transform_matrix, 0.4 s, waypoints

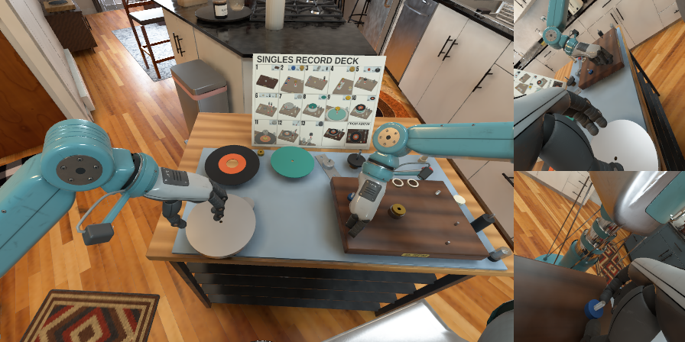R 326 -340 47, -4 -1 -100, -57 82 2, 14, tips 17 26 107, 17 66 107, 6 44 66. L 388 15 173, 1 1 -100, -8 100 1, 50, tips 15 -15 124, 24 -80 125, 6 -79 125. Base. Head -18 49. Camera 143 -24 559, 63 -20 -75, -30 -95 0
right matrix: -0.823 -0.567 -0.040 0.326 -0.567 0.824 -0.009 -0.340 0.038 0.016 -0.999 0.047; gripper: 0.014; thumb: 0.017 0.026 0.107; index: 0.017 0.066 0.107; middle: 0.006 0.044 0.066
left matrix: -0.997 -0.076 0.008 0.388 -0.076 0.997 0.008 0.015 -0.009 0.007 -1.000 0.173; gripper: 0.050; thumb: 0.015 -0.015 0.124; index: 0.024 -0.080 0.125; middle: 0.006 -0.079 0.125
base: 0.000 0.000 0.000
head: -0.310 0.848

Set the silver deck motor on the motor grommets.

right matrix: -0.823 -0.566 -0.037 0.326 -0.566 0.824 -0.009 -0.340 0.036 0.013 -0.999 0.077; gripper: 0.016; thumb: 0.017 0.025 0.107; index: 0.017 0.068 0.107; middle: 0.006 0.044 0.074
left matrix: -0.997 -0.076 0.008 0.388 -0.076 0.997 0.008 0.015 -0.009 0.007 -1.000 0.172
